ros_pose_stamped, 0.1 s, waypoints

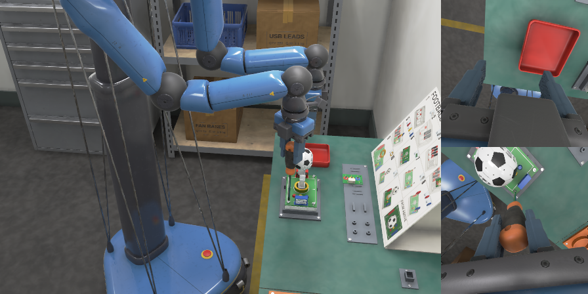R 490 109 211, 0 0 -100, 100 -3 0, 33. L 342 409 114, 0 0 -100, 59 -81 0, 82. Base. Camera 1123 -775 1045, -57 56 -60, 72 70 -3
right_pose: {position: {x: 0.4903, y: 0.1094, z: 0.2108}, orientation: {x: -0.718, y: -0.696, z: 0.001, w: 0.000}}
right_gripper: {position: 0.0332}
left_pose: {position: {x: 0.3422, y: 0.4085, z: 0.1140}, orientation: {x: -0.951, y: -0.311, z: 0.000, w: 0.002}}
left_gripper: {position: 0.0825}
base: {forward: 0.0000, left: 0.0000, turn_left: 0.000}

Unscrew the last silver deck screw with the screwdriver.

right_pose: {position: {x: 0.4903, y: 0.1082, z: 0.2008}, orientation: {x: -0.497, y: -0.868, z: 0.000, w: -0.002}}
right_gripper: {position: 0.0000}
left_pose: {position: {x: 0.3423, y: 0.4082, z: 0.1138}, orientation: {x: -0.951, y: -0.309, z: -0.001, w: 0.002}}
base: {forward: 0.0000, left: 0.0001, turn_left: 0.000}
